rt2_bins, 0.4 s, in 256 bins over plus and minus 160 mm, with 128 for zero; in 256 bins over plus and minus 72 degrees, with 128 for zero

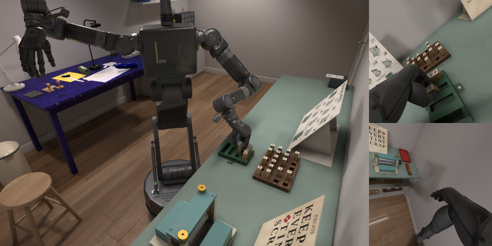R 394 -463 480, 0 0 -100, 100 0 0, 96, tips 15 -12 123, 21 106 124, 4 106 125, -13 107 122, -28 104 102. L 431 279 58, 2 1 -100, -66 -75 -3, 11, tips 15 -29 124, 15 -64 126, 7 -45 64, -10 -42 57, -22 -42 51. Base. Camera 1251 -73 722, -85 10 -52, 13 99 -3

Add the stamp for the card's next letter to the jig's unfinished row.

0 128 128 128 128 128 128 0 128 128 128 128 128 128 128 128 128 128 128 128 128 128 128 128 128 134 128 128 128 228 128 128 128 128 128 127 128 129 132 128 129 132 128 129 131 128 128 128
